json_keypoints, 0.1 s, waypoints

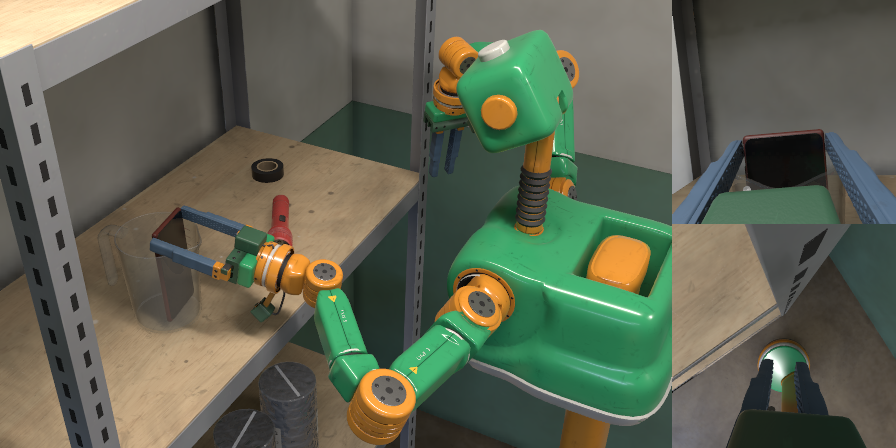R 275 -181 62, 13 -10 -99, -64 -76 -1, 20. L 472 318 160, 97 17 19, 17 -98 1, 77. Camera -247 1095 847, 42 -72 -55, -87 -49 -2
{"right": {"points": [259.5, -169.2, 180.8, 287.4, -165.8, 62.5, 261.8, -196.2, 62.2]}, "left": {"points": [356.1, 297.3, 136.6, 480.5, 270.3, 159.9, 463.6, 365.7, 159.2]}}

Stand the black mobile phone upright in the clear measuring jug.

{"right": {"points": [258.9, -170.5, 180.7, 287.4, -166.7, 62.5, 261.8, -197.0, 62.0]}, "left": {"points": [344.4, 295.7, 140.9, 469.7, 269.4, 157.8, 453.1, 363.6, 157.4]}}
